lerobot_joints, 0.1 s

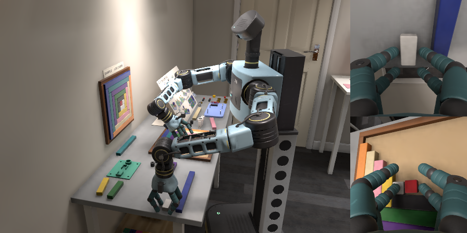R joints 81 12 -97 76 121 -98 -2, 341 -7 45, -68 -2 -73, 28 92 -28, 28, tips 19 -22 131, 19 22 131, -19 24 131, -19 -23 131. L joints 92 77 -106 88 91 -76 -8, 455 475 18, 0 0 -100, -95 32 0, 29, tips 18 22 131, 19 -22 131, -19 -22 131, -19 22 131. Torso joints 629. Base. Camera 442 1252 675, -3 -92 -38, -100 4 -1
{"right_j1.pos": 80.6, "right_j2.pos": 11.8, "right_j3.pos": -97.3, "right_j4.pos": 76.2, "right_j5.pos": 121.2, "right_j6.pos": -98.4, "right_j7.pos": -2.1, "right_grip.pos": 25, "right_thumb_x.pos": 18.6, "right_thumb_y.pos": -22.1, "right_thumb_z.pos": 131.0, "right_index_x.pos": 18.6, "right_index_y.pos": 22.0, "right_index_z.pos": 130.8, "right_middle_x.pos": -18.6, "right_middle_y.pos": 24.4, "right_middle_z.pos": 131.3, "right_ring_x.pos": -18.6, "right_ring_y.pos": -22.5, "right_ring_z.pos": 130.9, "left_j1.pos": 92.3, "left_j2.pos": 77.4, "left_j3.pos": -106.3, "left_j4.pos": 87.8, "left_j5.pos": 91.0, "left_j6.pos": -75.7, "left_j7.pos": -8.5, "left_grip.pos": 26, "left_thumb_x.pos": 18.4, "left_thumb_y.pos": 22.4, "left_thumb_z.pos": 131.3, "left_index_x.pos": 18.6, "left_index_y.pos": -22.3, "left_index_z.pos": 131.2, "left_middle_x.pos": -18.6, "left_middle_y.pos": -21.8, "left_middle_z.pos": 130.7, "left_ring_x.pos": -18.6, "left_ring_y.pos": 22.4, "left_ring_z.pos": 130.8, "t1.pos": 629.4, "forward.pos": 0.0, "left.pos": 0.0, "turn_left.pos": 0.0}

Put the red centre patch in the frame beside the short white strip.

{"right_j1.pos": 83.7, "right_j2.pos": 12.9, "right_j3.pos": -96.6, "right_j4.pos": 78.6, "right_j5.pos": 123.7, "right_j6.pos": -99.3, "right_j7.pos": 0.1, "right_grip.pos": 25, "right_thumb_x.pos": 18.6, "right_thumb_y.pos": -22.2, "right_thumb_z.pos": 130.9, "right_index_x.pos": 18.6, "right_index_y.pos": 22.3, "right_index_z.pos": 130.6, "right_middle_x.pos": -18.6, "right_middle_y.pos": 24.7, "right_middle_z.pos": 131.1, "right_ring_x.pos": -18.6, "right_ring_y.pos": -22.3, "right_ring_z.pos": 130.8, "left_j1.pos": 92.4, "left_j2.pos": 77.5, "left_j3.pos": -106.3, "left_j4.pos": 87.9, "left_j5.pos": 91.0, "left_j6.pos": -75.7, "left_j7.pos": -8.5, "left_grip.pos": 26, "left_thumb_x.pos": 18.4, "left_thumb_y.pos": 22.1, "left_thumb_z.pos": 131.1, "left_index_x.pos": 18.6, "left_index_y.pos": -22.3, "left_index_z.pos": 131.0, "left_middle_x.pos": -18.6, "left_middle_y.pos": -21.3, "left_middle_z.pos": 130.8, "left_ring_x.pos": -18.6, "left_ring_y.pos": 21.7, "left_ring_z.pos": 130.7, "t1.pos": 629.3, "forward.pos": 0.1, "left.pos": 0.0, "turn_left.pos": 0.0}
